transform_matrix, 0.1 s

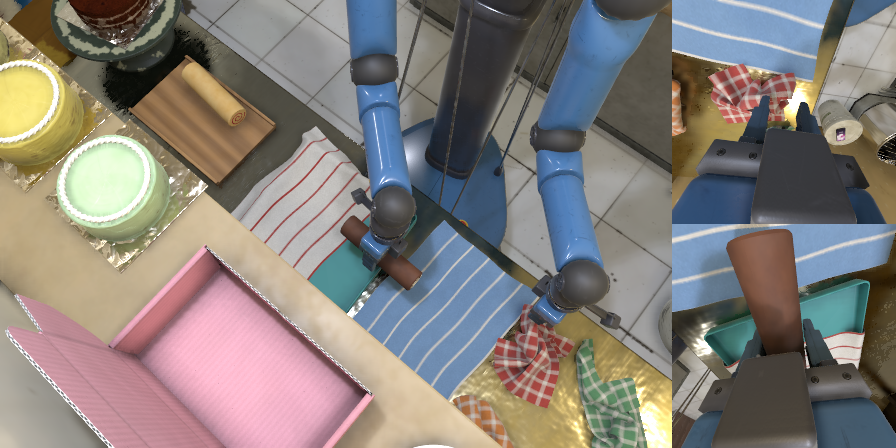R 471 45 913, 14 -3 -99, 97 -19 15, 52. L 403 386 926, 0 0 -100, -98 20 0, 40. Base. Camera 769 198 2078, -25 -22 -94, -53 85 -5
right matrix: 0.189 0.972 0.142 0.471 0.982 -0.186 -0.035 0.045 -0.007 0.146 -0.989 0.913; gripper: 0.052
left matrix: -0.197 -0.980 0.002 0.403 -0.980 0.197 0.003 0.386 -0.003 -0.001 -1.000 0.926; gripper: 0.040
base: 0.000 0.000 0.000

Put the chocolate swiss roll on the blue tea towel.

right matrix: 0.189 0.971 0.147 0.476 0.982 -0.187 -0.029 0.079 -0.001 0.150 -0.989 0.910; gripper: 0.051
left matrix: -0.197 -0.980 0.002 0.403 -0.980 0.197 0.003 0.390 -0.004 -0.001 -1.000 0.925
